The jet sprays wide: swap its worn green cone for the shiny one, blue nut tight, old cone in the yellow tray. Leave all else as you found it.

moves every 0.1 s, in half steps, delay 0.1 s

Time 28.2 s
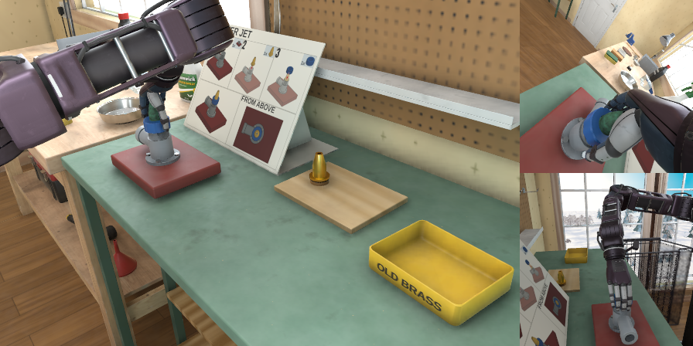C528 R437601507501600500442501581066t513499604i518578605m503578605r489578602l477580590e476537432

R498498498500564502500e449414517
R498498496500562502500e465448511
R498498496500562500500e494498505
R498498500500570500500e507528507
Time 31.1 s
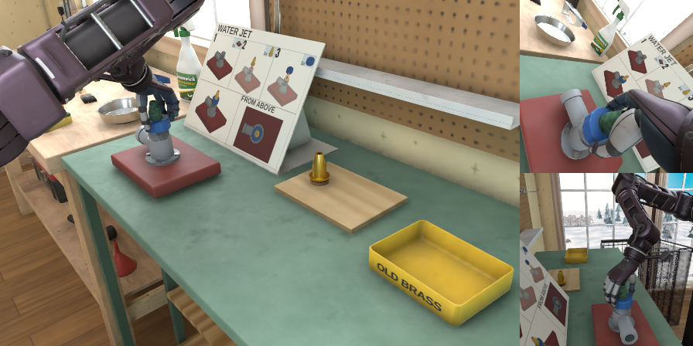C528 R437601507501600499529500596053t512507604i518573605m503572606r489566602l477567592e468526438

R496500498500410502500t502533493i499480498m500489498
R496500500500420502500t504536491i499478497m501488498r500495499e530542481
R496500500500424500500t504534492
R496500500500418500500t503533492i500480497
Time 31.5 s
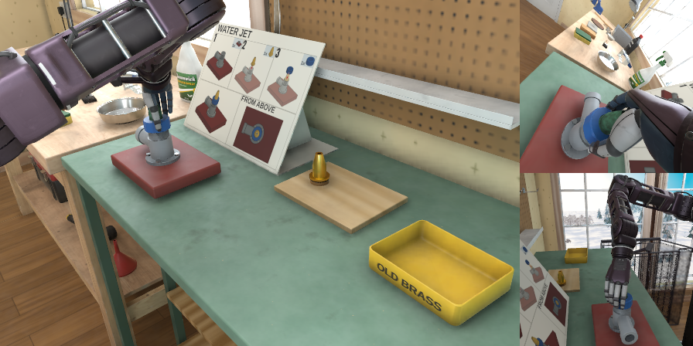C528 R437601507500600500467501594051t512508604i517572605m502572605r489565602l477567592e475530432

R496500500500408500500t503531493i500481498m501490498r501498500
R496500500500394500500t502528495i500484499r501499500
R496500498500386500500t501524496i500486499m501492499e461562550
R496500498500392500500t500521497i500487499m501493499r500499500
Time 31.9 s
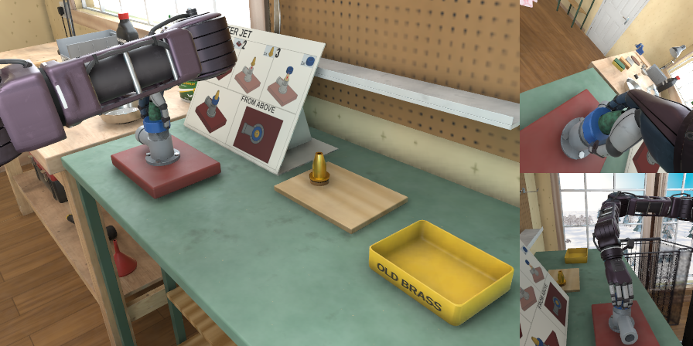C528 R437601507501600499420501560051t513508605i518572605m503571605r489564602l477567592e476546433

R494500499500414500500t500513499i500492500m500496500e441512556
R494500497500448500500t500502500i500499500m500499500r500499500
R496500498500488498500t500499500i500502500m500502500r500502500l500502500
R498500498500530498500t500498500i500504500m500504500r500505500l500504500
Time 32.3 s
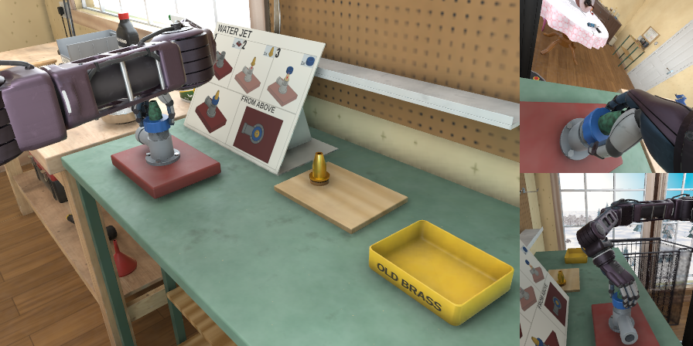C528 R437601507499600500400499506053t512506605i518572605m503571606r489564602l477567592e467551443

R498500498500564498500t501493500i500508500m500508500r500512500l500509499
R500500498500596498500t501494500i500505500m500505500r500512500l500508499e555462444
R498498498500610500500t501497500i499501500
R498496498502608502500t500501500e524414459
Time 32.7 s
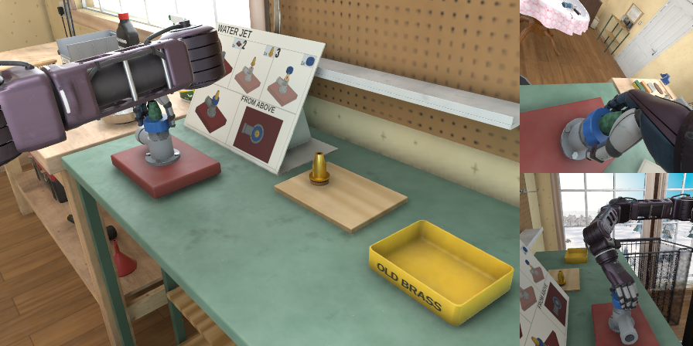C528 R437601507501600500409501541067t513499605i518579605m503578606r489575602l477576591e474548437

R496498498502596502500l500501500
R496498498502580500500t500502500l500502499
R496498498500570500500e463418510
R496498498500566500500e475458509
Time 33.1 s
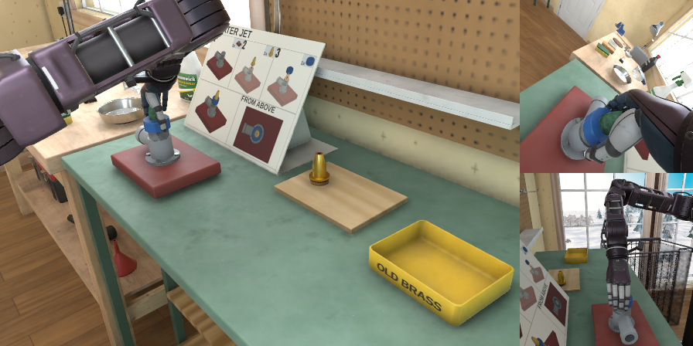C528 R437601507501600500452500588065t513500604i517578605m503578606r489578602l477579590e474530432

R498500498500570502500e496502504
R498498500500578500500
R498496502502598500500
R496498502502616500500
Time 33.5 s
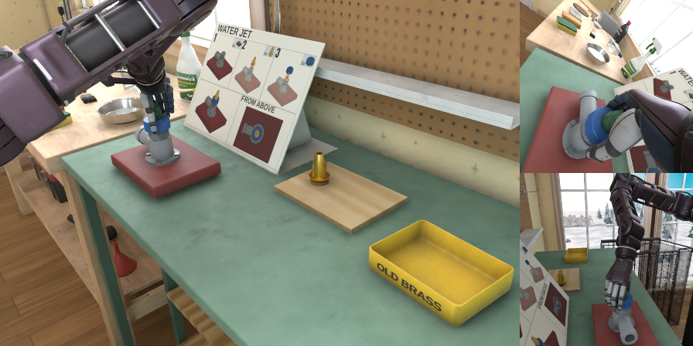C528 R437601507500600499497501600064t513501604i517578605m503578606r489578602l478577591e471526434

R496498502502628500500e435504559
R498498500500632498500e412494567
R496500498500634498500e388480567
R496498498500626498500e389486559
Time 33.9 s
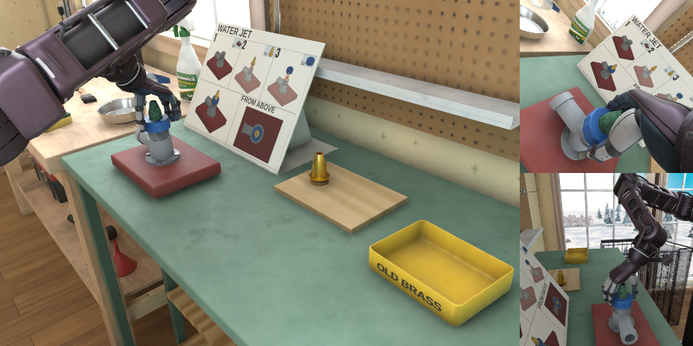C528 R437601507499600500570500571064t513501604i517578605m503578606r489578602l478577591e461527444

R496496500500604498500e406494543
R496498498498582500500t499505500i500492500m500492500r500495500l499495501e419496532
R498500498500560500500i500490500m500490500l499495501e432494523
R498498498500540500500t500505500i500496500m500495500r500495500l499496500e447494515
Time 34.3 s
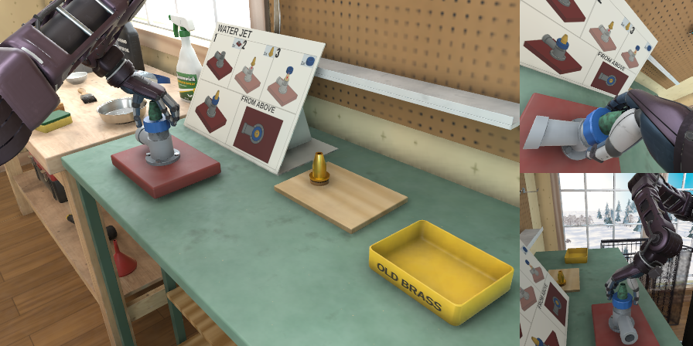C528 R437601507500600500600500507062t513502605i517576606m503576606r489577602l478575592e442525453

R496498498500520500500t500505500i500503500r500495500l499500499
Rt501511500i500495500m500497499r500494500l499500498
Rt502526497i500485499m501491498
Rt503538490i499476496m501486497
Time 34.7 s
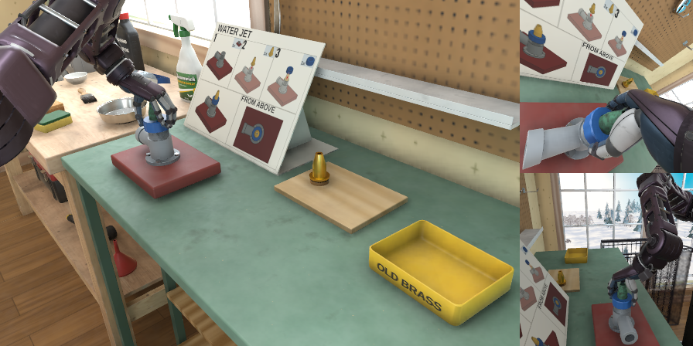C528 R436601507500600500599500489054t512507605i518574606m503573606r489570602l477569593e436524455

Rt504538489i499476496
R500498498500476498500t504539489i499475496m500485497r500497500l500498500e521496492
R500498498500440498500t504538489e558496480
R502496498500404500500t503535490i500478497r500498500e585490466
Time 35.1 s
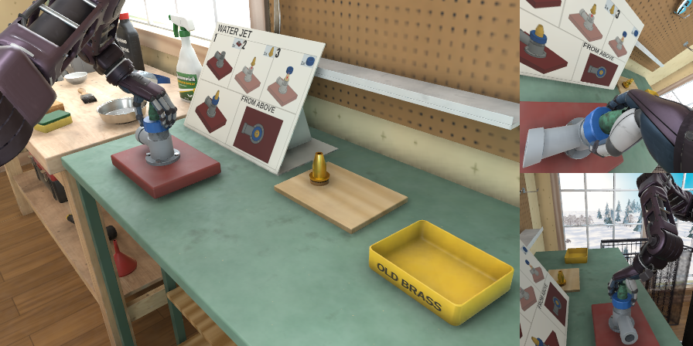C528 R436601507500600500600500493051t513509605i518573605m503572605r489567602l476568591e437524454

R500496500500384502500t502531493i500481498m501489498
R498496498500372500500t501525496i500484499m501491499r500497500e611508443
R498496500500368500500t501520497i499487499m501492499e620530436
R498496500500370500500t500516498i499489499m501492499
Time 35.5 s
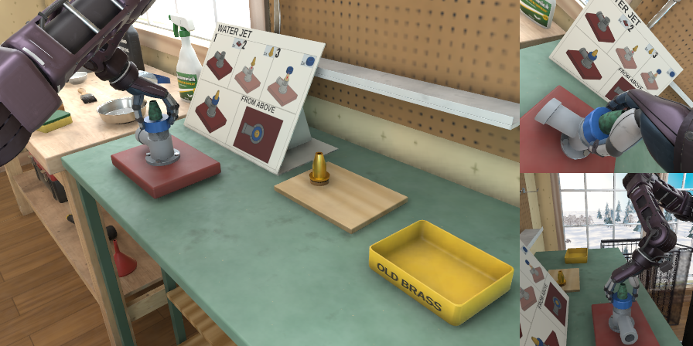C528 R436601507500600499579500561052t513508605i518573605m503572605r489565602l477567592e454523446

R498496498500372500500i500488499r500499500
R496496498500386500500t500521497i500487499m501491498e551502451
R496496498500402502500t500528495i500483498m501489498
R496494498500414502500t501532494i499480498m500488498
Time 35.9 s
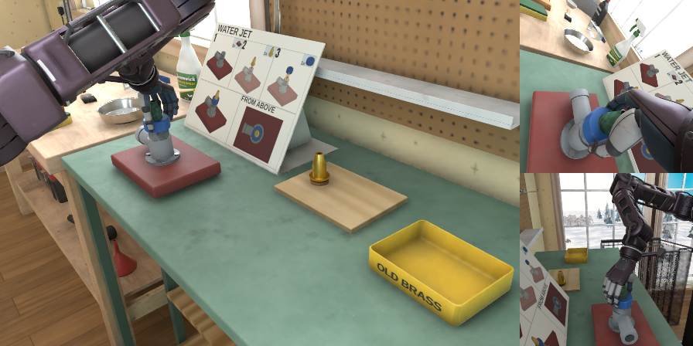C528 R437601507501600499507501600052t513507604i518573605m503572606r489564602l477567592e471527435

R496494498500424502500t501532493r501498499e519518486
R496494500502428502500
R496494500502424500500t502530494m501488498
R498494500500414500500t502530494i500482498r500497500
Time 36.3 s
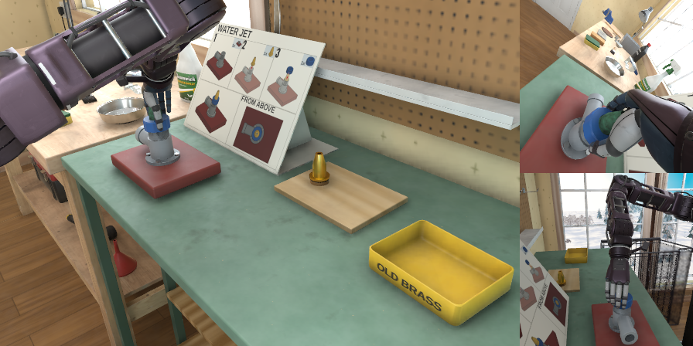C528 R437601507500600499456501590051t512508605i517572605m502571606r490565602l477567592e475531432

R498494500500398500500
R496494498500386500500t500527495i500483498m501490498r500499500e464564548
R496494498502386500500t500526495r500501500
R496494496502400500500t499525495i500484498
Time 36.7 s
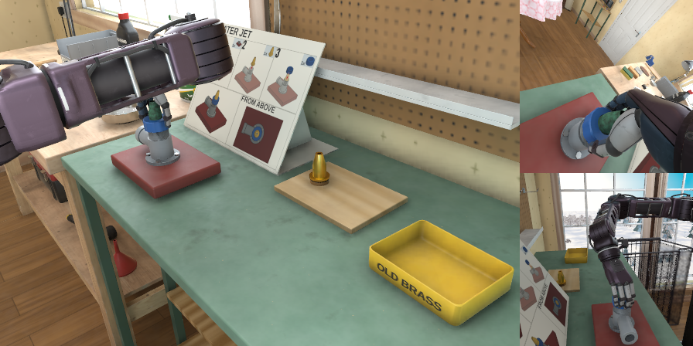C528 R437600507500600499411501545051t513508605i518572605m503571606r489564602l477567592e475547436

R496498496500438500500r500499500e450508545
Rt501526496r500497500
R498500500500494498500i499486499m500491499
R498500498t503525497r500499500
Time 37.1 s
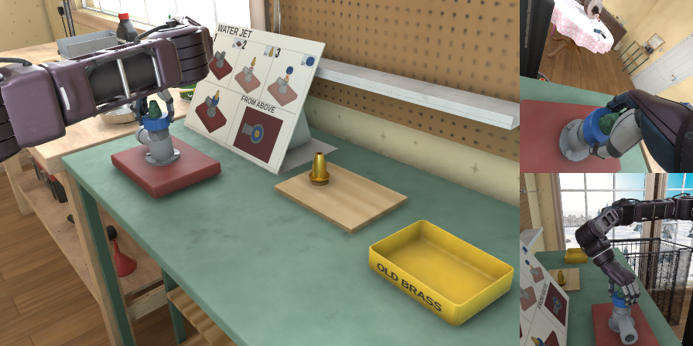C528 R436600507500600500400500501052t511507604i518571605m503571605r489564602l477567592e466550444

hold
R498494498
R498484498t502528495i499484498m501490498
R498470498500502498500t502534492i499480497m501488497
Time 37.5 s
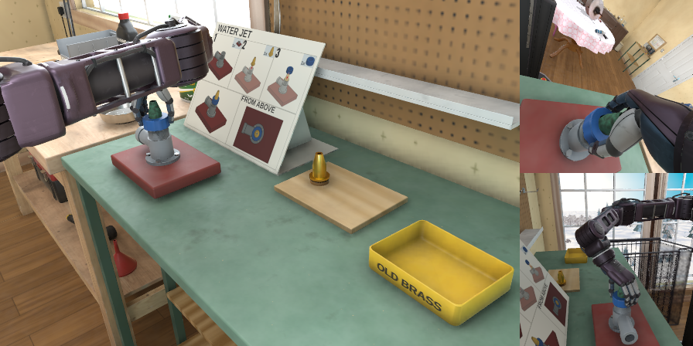C528 R437600507500600500400500500052t512507605i518572605m503571606r489564602l477567592e465550445

R498456500t503538489i499478496m501487497e498468500
R498442500500512500500e505454493
R498428498500524500500t503535491i499479497e516448480
R505426485500536500500t502531493i499482498m500488498e535444462
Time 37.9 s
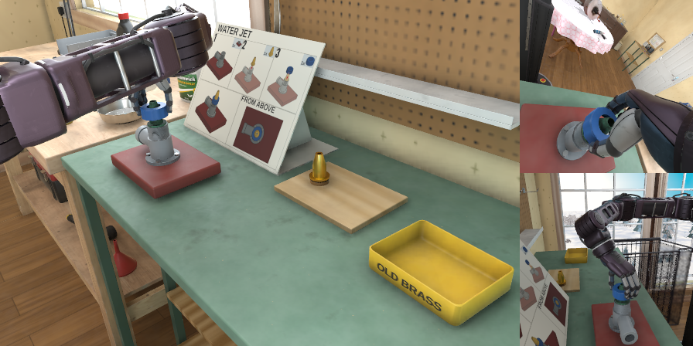C528 R437592507500600500400500503051t512508604i518572605m503571605r489564602l477567592e466544444

R517438466500542500500t501526496i499485499m500491499e554452436
R536462438500556500500t501520497i500488499m500492499e579464402
R554484412500574500500t500516498i500489499m501493499e591466364
R564502393500590500500t500514499i500491500e585462341
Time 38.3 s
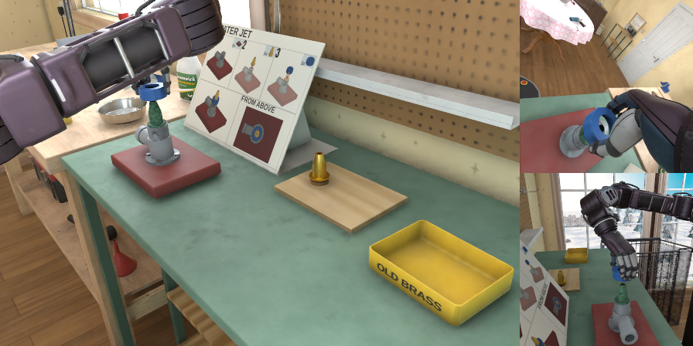C528 R440581501501600500405501531052t513508605i517573605m503572606r489564602l477567592e476535432

R565512385500598500500t501517499i499488500m501492499e564460333
R560530390500600500500t501525497i499485499m500491499e541466345
R552552398500598502500t502534493i499481498m500489498e529498369
R542582418500592502500t503540489i499477496m501487497e527542403
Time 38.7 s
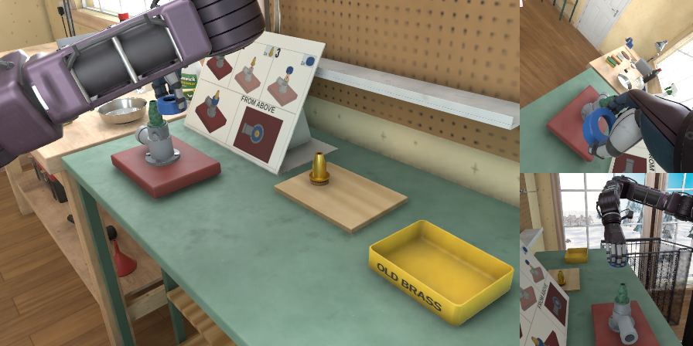C528 R454583480502600500442501581052t512507605i518572606m503571606r489564602l477567592e489527401

R532608441500586502500t503540488e523576446
R521624466500570500500t503540488i500476496m501486497r501497499
R511626485500548500500t503537490i500477496
R502614496500524500500t502532493i499481498m500487498
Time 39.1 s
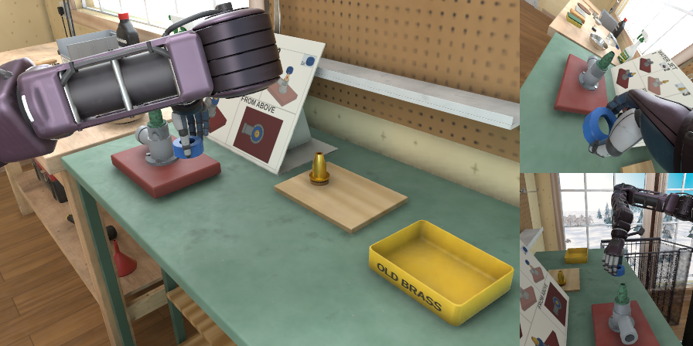C528 R461602467500600500495500600051t513508605i518572605m503571606r489564602l477567592e493538388

R498598498t501526495i499484498m500491498r500498500
R498576500t501520497i499488499m500492499r500499500
R500554500t500516498i499490499m501494499e497530514
R500536500t500514499i499491500m501493499e497516512
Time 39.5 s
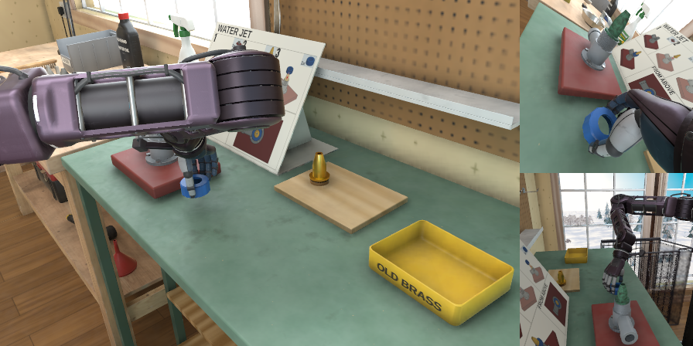C528 R461622467500600500505500600052t513508605i518572605m503571606r489564602l477566592e494550392

R498526500t500517498i499488499
R498516500t501525497i500485499m500491499
R498508500t502535492i500480497m500488498r500498500
Rt503539490i499478497m501487498
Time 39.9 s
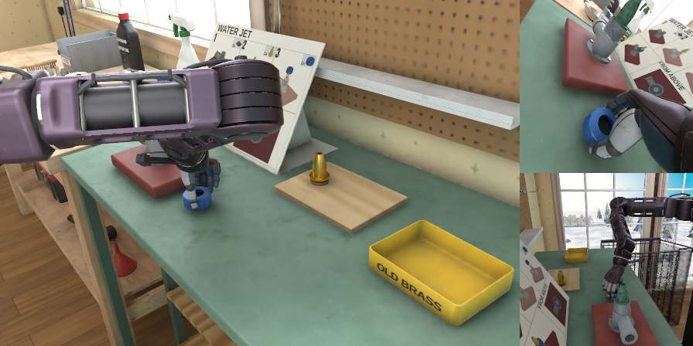C528 R461628467500600500505500600052t512507604i518572605m503571606r489564602l477567592e494553394

Ri499477496m501487497r500496499l500499500
Rt502536491i499478497r501497499
Rt502533492i499480497m500488498r501498500
Rt501529494i499483498m500489498
Rt500515499i500491500m500495500r500499500
R498500500500502498500t500500501i501500500m501500500
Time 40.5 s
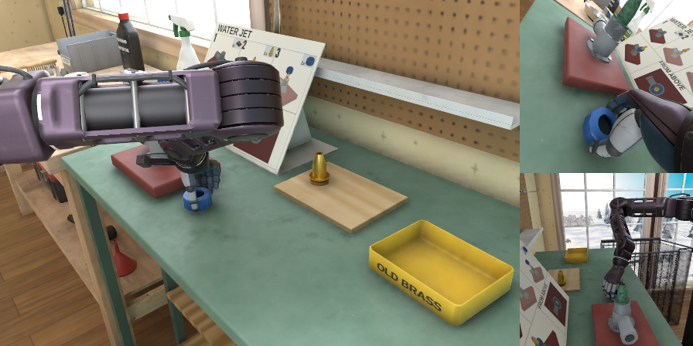C528 R461628467500600500505500600051t513507605i517572605m503571606r490564602l477566592e494553394

Rt500498500i500502500m501502500r500502500l500503500
R498500500500502500500t500497500i500504500m500504500r500504500l500505500
R498494500t500491499i499509500m500509500r500513500l500512499
R498482500t500493500i500507500r500514500l501509499
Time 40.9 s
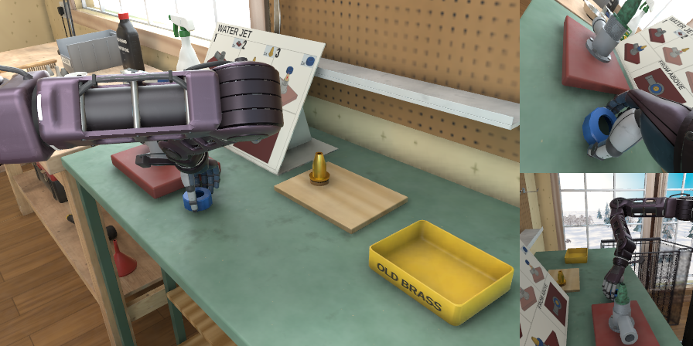C528 R461628467500600500506500600059t512504605i518575606m503574606r490566602l476570592e494553394

R496466500500498500500t500504500i500496500m500496500r500501500l501498500
R498450500t500512500i500489500m500489499
R498426500i500490500r500496500
R496400500t500509500i500496500m500498500r500497500
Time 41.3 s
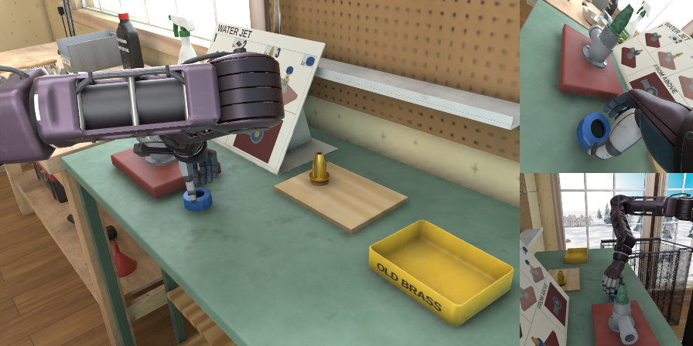C528 R461621467500600500506500600052t513507605i518572606m503571605r490571602l477571592e494550393

R493382507t500502500i500498500m500499500e495434486
R488370517t501511499i500494500m500496500e491428495
R477372532t500499500i500499500m500499500e486426517
R467378549t500497500e480430540
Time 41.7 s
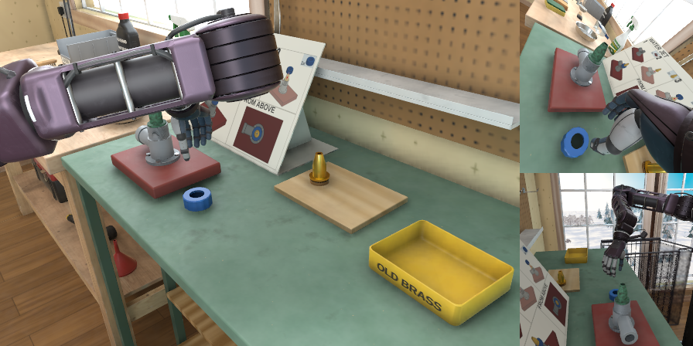C528 R460598469500600500506500600039t513515604i518567606m503567605r490569602l477570592e493538390

R453402571e473434571
R441430592e463444596
R432460605e453458613
R431480611
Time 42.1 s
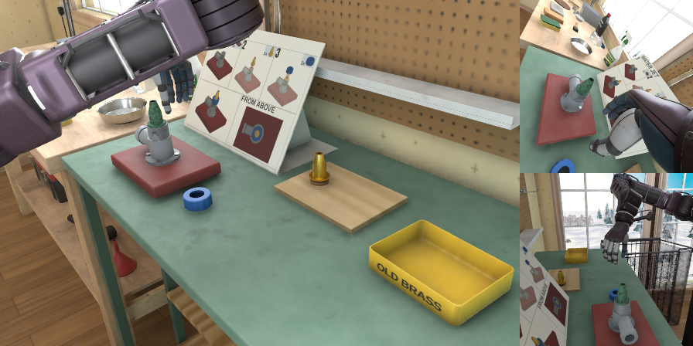C528 R451580483500600499505501600046t513510605i518568606m503569605r490569602l477570592e488525402

R434496603
R442508590
R456520567
R472528543
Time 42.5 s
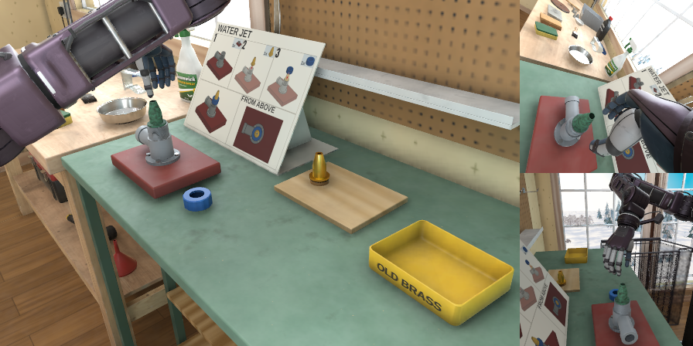C528 R439580503500600499505501600046t513510605i518569606m503569605r490569602l477570592e478522423

R484532522
R493530509
R498520502
R498510500
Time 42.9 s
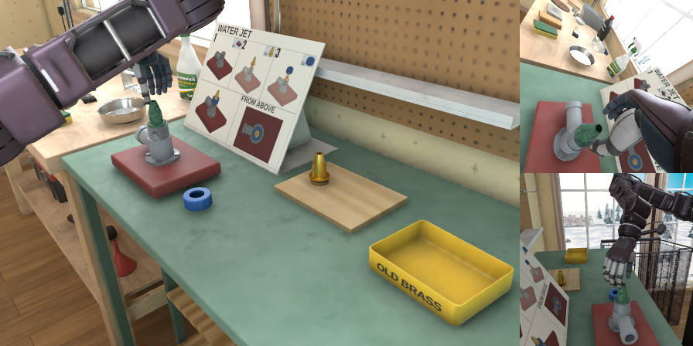C528 R436586507500600499505501600046t513510605i518569606m503569605r490569602l477570592e474526430

R498502498
hold
hold
R498512498t500501500r500497500l500497500e498500502
R496526498t500509499i500495499m500497499
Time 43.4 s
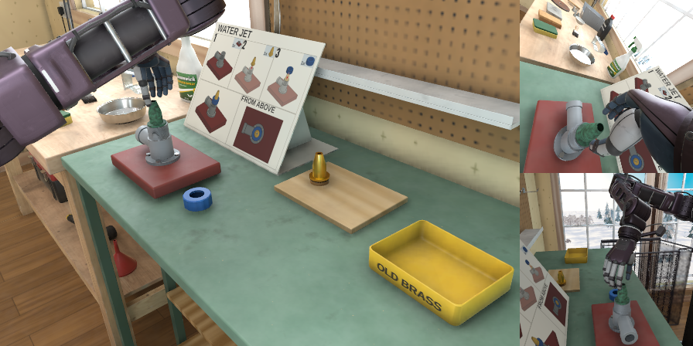C528 R437586507500600500505500600046t513510605i518569606m503569605r490569602l477570592e475527430

R496538498t500503500i500497500m500497500
R496542498t501511499i500494500m500496500r500495500l500495500
R496540498t500503500m500496500
R496530498t500503500i500495500m500489500r500495500l500495500
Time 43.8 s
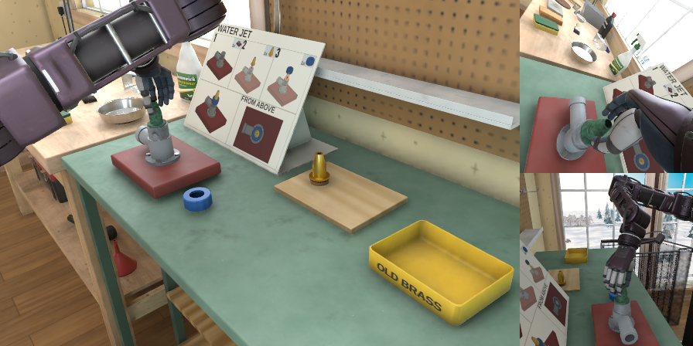C528 R436593507500600500505500600036t513516604i518565605m503566605r490565602l477567592e475530432

R496516498t499502500i500495500m500495500r500494500l500495500
Ri500495500m500495500r500494500l500495500
Rt500503500i500495500m500501500r500495500l500496500
Rt500499500i500498500m500499500r500496500l500496500
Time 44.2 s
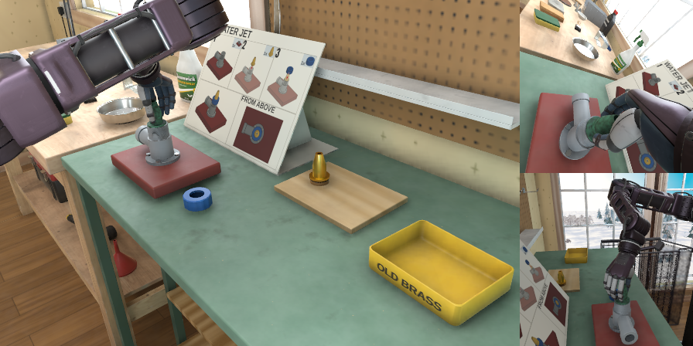C528 R436597507500600500505500600026t512520604i518559606m503559605r490558602l477560592e475532432

Rt501514496i500491497m500496498r500496500l500496500
Rt503528490i499484495m500492497
Rt503525491i499485495
R498492500t503525491i499485495m501492498r500499500l500498500
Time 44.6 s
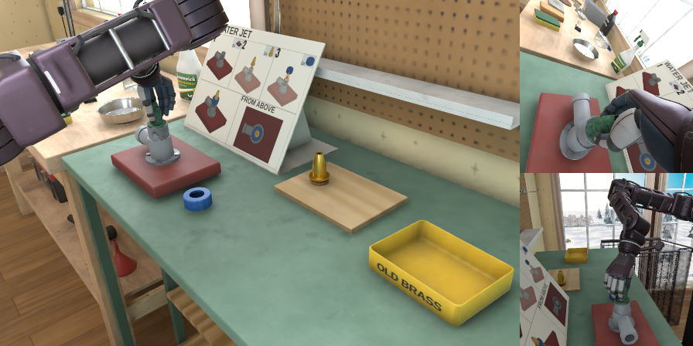C528 R436597507500600500505500600022t512522604i518557605m503558605r490553602l477555592e475532432

R498482500t503524491i499484495r500499500
R498466498t502522492
R498452496t502520493i499486496m500492498
R511442487502502498500t502519494m500493498e504462478
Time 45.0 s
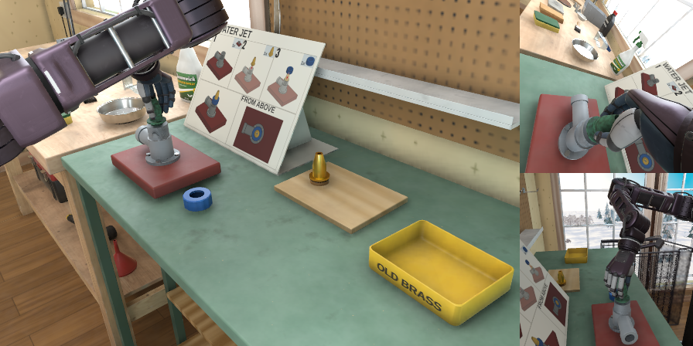C528 R436594507500600500505500600022t513523604i518558605m503558605r490552602l477553592e475531432

R529440471502506498500
R555452448500510500500
R579472426500516500500t502517495i500487497
R596492412500522500500t502516495i500488497m501494498e554500396
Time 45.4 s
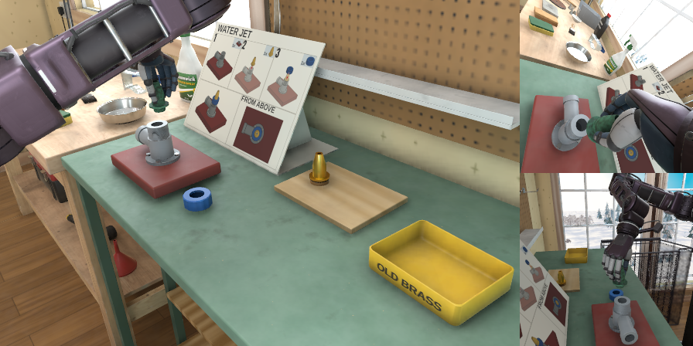C528 R442584502501600500509499600022t513523604i518558605m503558605r490552602l477553592e478525424

R603504405500526500500t501515496i499489497e551510388
R603510404498528500500t501514496i499490497m500495498e545518385
R605512405498530500500t501512496i499491497e537528384
R605512405498532500500t501512497m500496499e529534383
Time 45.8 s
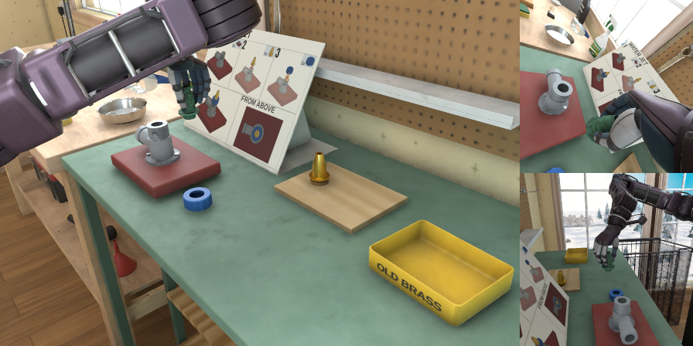C528 R462584484500600501525499597023t513522604i518557606m503557605r490552602l477553592e488526403

R605512405500534498500t501513497i499491498e519536384
R605512403498536498500t502519494i499489497m501495498
R605512403498538498500t502520494i499488497m501494498
R605512403498538500500i499486496m501492497r500498500l500498500
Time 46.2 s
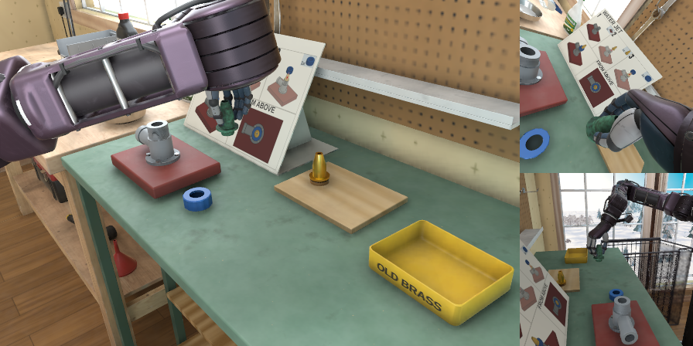C528 R482586466500600501545499589023t513522604i518558605m503557605r490552602l477553592e492533380

R605514405500538500500t501519494m500492498
R607514405500538498500
R607512405498538498500t501517495i500488497m500494498
R605512405498538498500t501515496i500489497
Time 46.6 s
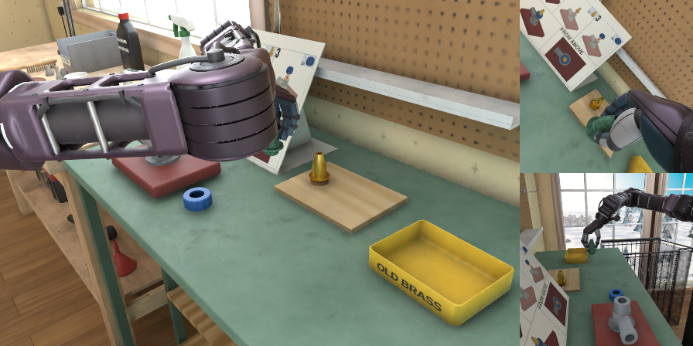C528 R503589447500600501566499575022t513522604i517557605m503557606r490550602l477551592e490544361

R605512405500536500500t501514496i500490497
R605512405500534500500t500512497i499491498m501495499
R607512405498534498500
R607512405498532498500t500512497
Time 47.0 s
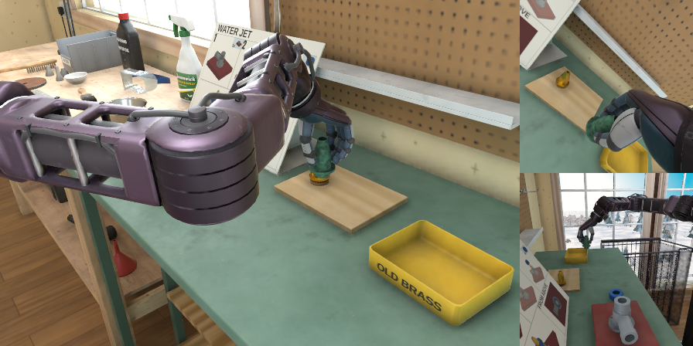C528 R523591429500600501582500557022t513522604i518557605m503557605r490550602l477551592e486552349

R607514405498530498500t500511497i500492498
R602520410500526498500t500509498i500493498m500496498
R596530414500522498500t500508498
R580540430500516498500t500507499i499494499m500497499
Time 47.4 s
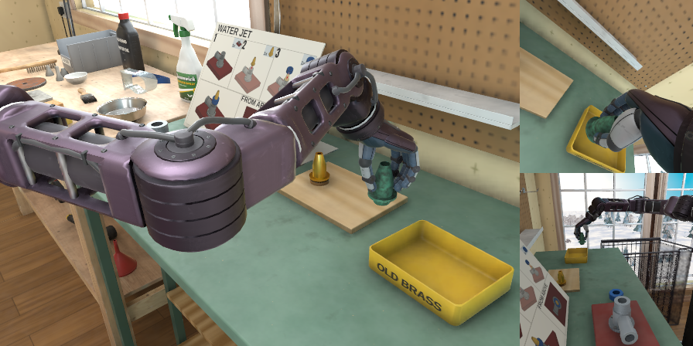C528 R544595410500600501592500540023t512521604i518557606m503557606r490550602l477551592e483554345

R559548450498510498500t501509498
R535548470498506498500t501512497i499494498m500497499
R517538486t501511497
R506524495500502498500t501509498
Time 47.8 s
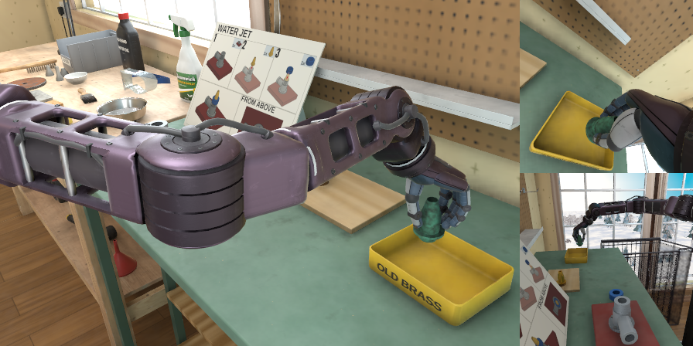C528 R556603399499600500595500533023t512521604i518557606m503557606r490550602l477551592e484554346

Rt501511498i500493499m501496499
Rt501515496i500491498m501495498
Rt501516495i500490497
Rt501514496i499491497
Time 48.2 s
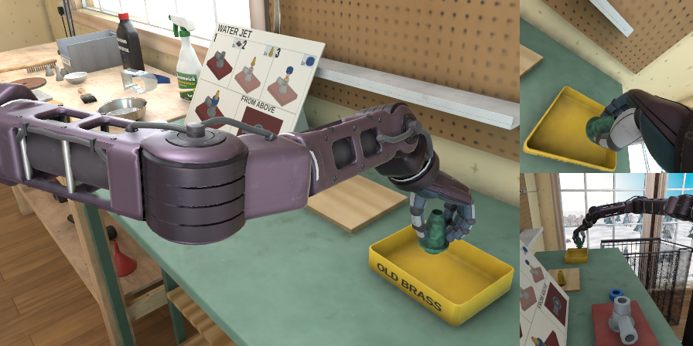C528 R557607398500600500595500532023t513522604i518557606m504557606r490550602l477551592e484554347

Rt501512497i499492498
Rt501513497
R496498502t501514496i499491498
R496498504
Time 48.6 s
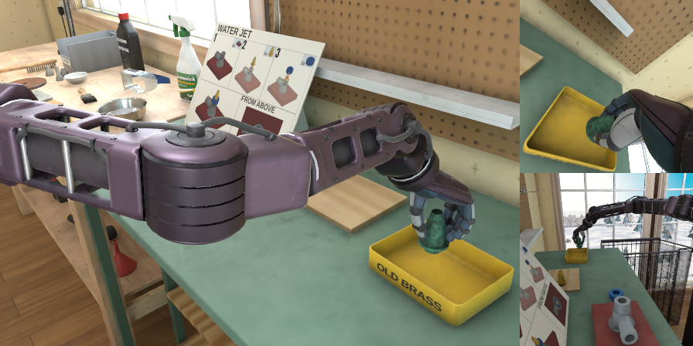C528 R557607398500600500595500532023t513522604i518557606m504557605r490550602l477551592e484554347

hold
hold
hold
R500506500t501513497i500491498
R500518502
